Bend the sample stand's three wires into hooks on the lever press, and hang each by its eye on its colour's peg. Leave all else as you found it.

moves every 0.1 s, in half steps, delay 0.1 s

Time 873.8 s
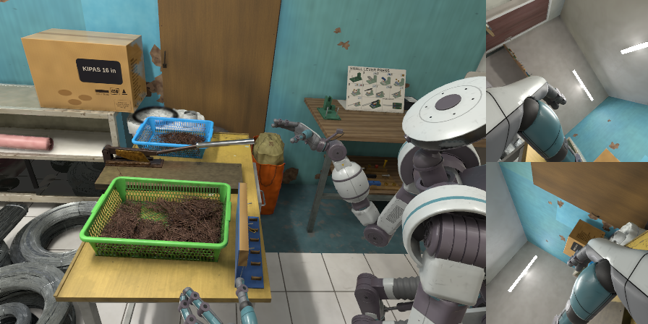C532 R561641544412483455457488589119t521486652i530630654m506630655e684744510 L501657359453484587582530549119t521513652i530370654m506370654e639742344

hold
R500498500 L500498500
R500490500e508488510 L500490500e505486486
R500478500e513476516 L500478500e509474477
R503468499e516464516 L503468499e510462475
R503462499e513458513 L503462499e509456480
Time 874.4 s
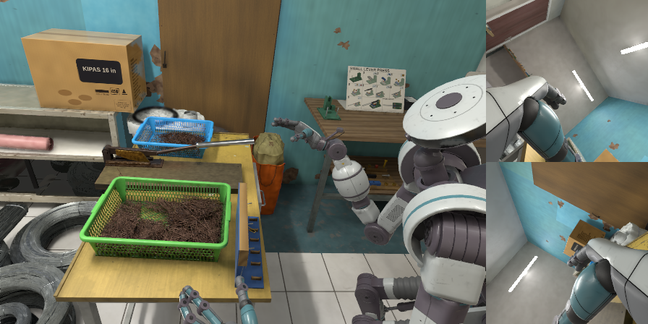C532 R561639544412483455457487589119t521486652i530630654m506630655e685742512 L501655359453484587582530549119t521513652i530370654m506370654e639739341

R500454500e508452513 L500454500e506452480
R500446500e502450516 L500446500e501448477
R500444500e499452516 L500446500e500448476
R500446500502500501500e500452514 L500448500e501452481
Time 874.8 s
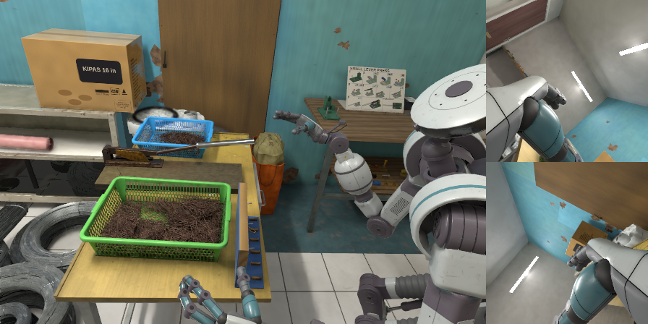C532 R561629544412483455457488589119t521486652i530630654m506630655e687733515 L501646359453484587582530549119t521513652i530370654m506370654e640730337

R500452500e502454508 L500452500502500501500e501454488
R500454500e503456507 L500454500e500454490
R500458500e504456505 L500458500e501456491
R500456500e503456507 L500456500e501456491
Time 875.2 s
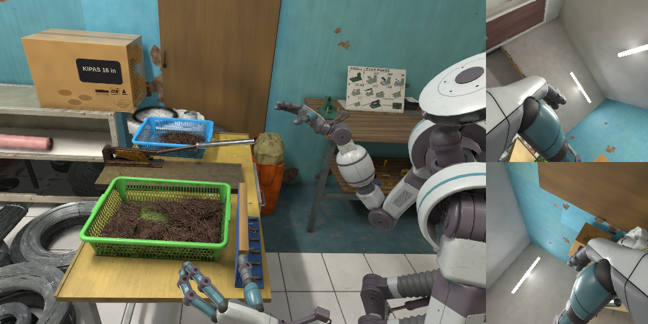C532 R561619544412483455457487589119t521486652i530630654m506630655e687723517 L501635359454483587582530549119t521513652i530370654m506370654e640720334

R500458500e502456504 L500456500e500456493
R500454500e501454506 L500454500e498456492
R500456500e502454504 L500456500e500456493
R500454500e504454505 L500456500e501456496
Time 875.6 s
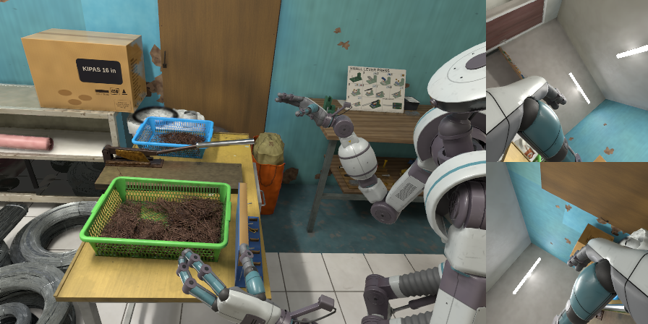C532 R561610544412483455457487589119t521486652i530630654m506630655e687714518 L501626359454483587582530549119t521513652i530370654m506370654e640711332

R500454500e502454504 L500454500e501454496
R500456500e505452503 L500454500499500502500e501454496
R500454500e506452502 L500454500e502452494
R500452500499500502500e506450502 L500454500e502452497
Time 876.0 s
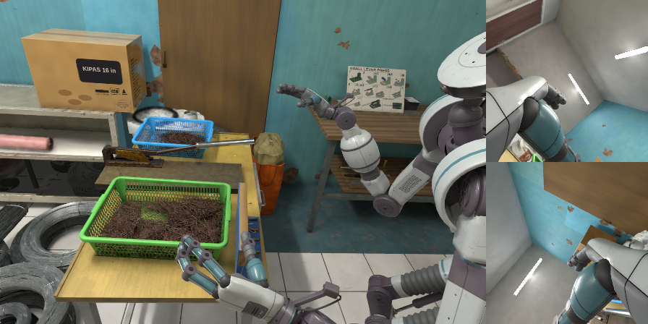C532 R561601544412483455457487589119t521486652i530630654m506630655e688705519 L501617359454483587582530549119t521513652i530370654m506370654e640702331

R500450500e506450502 L500452500e502452497
R500454500500500500500e507450500 L500454500e502452497
R501452498e506448502 L500452500e503450495
R501452498e509448501 L500452500e502450497
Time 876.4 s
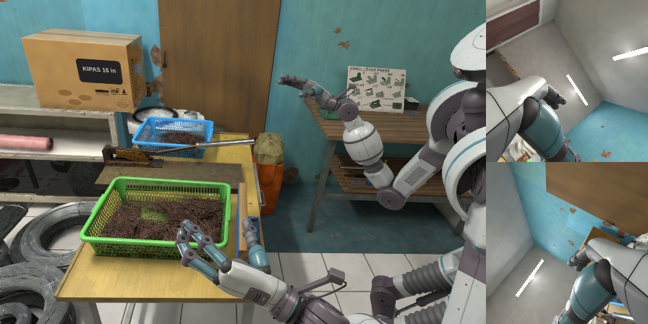C532 R561591544412482455457487589119t521486652i530630654m506630655e689694520 L501607359454483587581530549119t521513652i530370654m506370654e641692331

R500456500e510448500 L500454500e504450498
R502458501e511448498 L500458500e506450499
R502458501e514446497 L500458500e507450497
R500460500e516446498 L500462500e508450498
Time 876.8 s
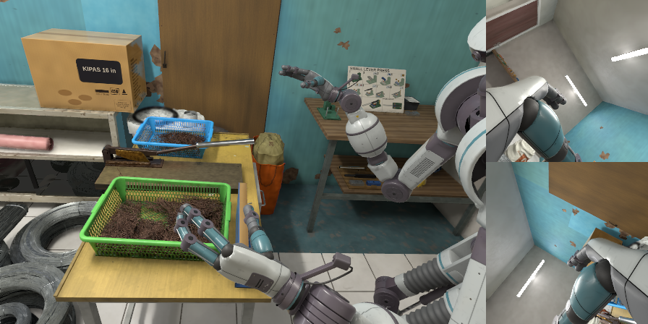C532 R561581544412482455457487589119t521486652i530630654m506630655e690684520 L501598359454483587582530549119t521513652i530370654m506370654e641682330

R497470501e522446496 L500470500e512452501
R497484501499500497500e525456495 L500482500e514460500
Re518470498 L500492500499500497500e512472493
R499506502499500497500 L500504500e508488488
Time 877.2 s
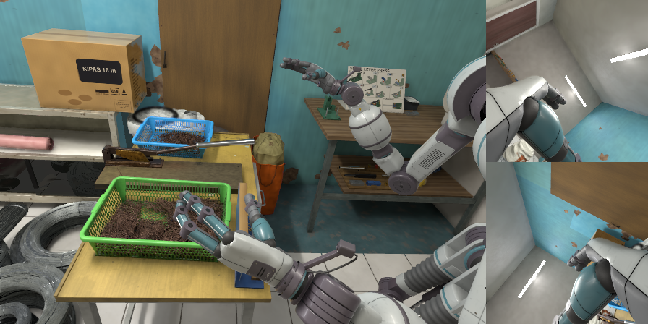C532 R561575544412482455457487589119t521486652i530630654m506630655e694673519 L501591359454483587581531549119t521513652i530370654m506370654e643672330

L499504502e502496489
Le499500494
hold
R500498500
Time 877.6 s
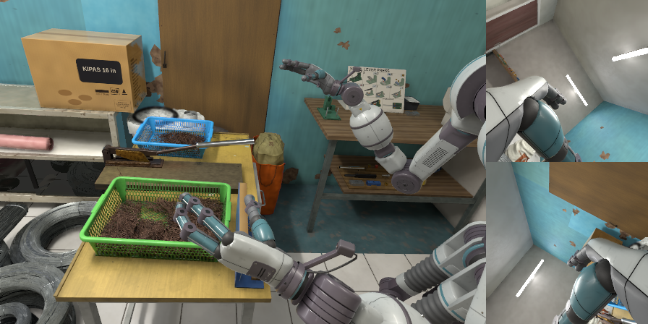C532 R561576544412483455457487589119t521486652i530630654m506630655e696672519 L501592359453484587582530549119t521513652i530370654m506370654e644671329

L501496498500500500500
hold
B501498501
B502496502
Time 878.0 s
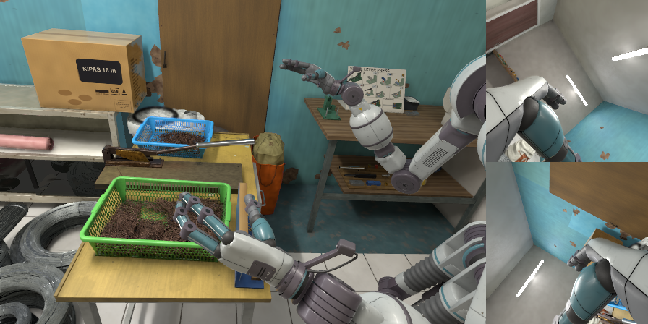C532 R561576544412483455457487589119t521486652i530630654m506630655e696672519 L501592359453484587582529549119t521513652i530370654m506370654e644671328

B503493503
B504490504
B505488504
B506486505
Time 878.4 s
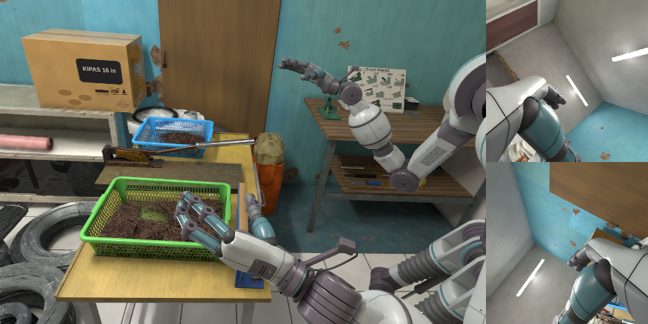C532 R560576545413483455456487589119t521486652i530630654m506630655e695672521 L501592360453484587582529550119t521513652i530370654m506370654e645671331

B508484506
B509481508
B510479509
B510477509
